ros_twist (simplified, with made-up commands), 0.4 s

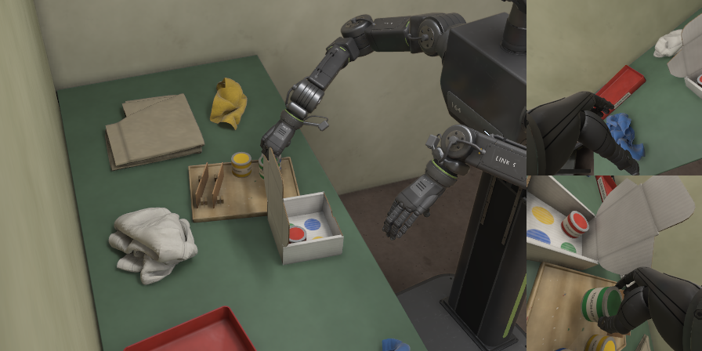R 478 -335 124, 18 -29 -94, 86 51 0, 30, tips 13 13 105, 14 75 106, 6 37 53, -8 35 48, -18 35 43. L 430 166 322, 0 0 -100, -100 0 0, 81, tips 13 10 103, 18 -89 104, 3 -90 105, -11 -90 102, -24 -88 86. Base. Camera 1160 945 1371, -34 -66 -67, -89 46 0

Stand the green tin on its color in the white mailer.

right_twist: {linear: {x: 0.043, y: 0.205, z: 0.007}, angular: {x: 0.00, y: 0.00, z: 0.00}}
right_gripper: {position: 0.015}
right_thumb: {thumb_x: 0.000, thumb_y: 0.000, thumb_z: 0.000}
right_index: {index_x: 0.000, index_y: 0.000, index_z: 0.000}
right_middle: {middle_x: 0.000, middle_y: 0.000, middle_z: 0.000}
right_ring: {ring_x: 0.000, ring_y: 0.000, ring_z: 0.000}
right_little: {little_x: 0.000, little_y: 0.000, little_z: 0.000}
left_twist: {linear: {x: 0.001, y: 0.001, z: -0.001}, angular: {x: 0.00, y: 0.00, z: 0.00}}
left_gripper: {position: 0.081}
left_thumb: {thumb_x: 0.000, thumb_y: 0.000, thumb_z: 0.000}
left_index: {index_x: 0.000, index_y: 0.000, index_z: 0.000}
left_middle: {middle_x: 0.000, middle_y: 0.000, middle_z: 0.000}
left_ring: {ring_x: 0.000, ring_y: 0.000, ring_z: 0.000}
left_little: {little_x: 0.000, little_y: 0.000, little_z: 0.000}
cmd_vel: {linear: {x: 0.000, y: 0.000}, angular: {z: 0.000}}
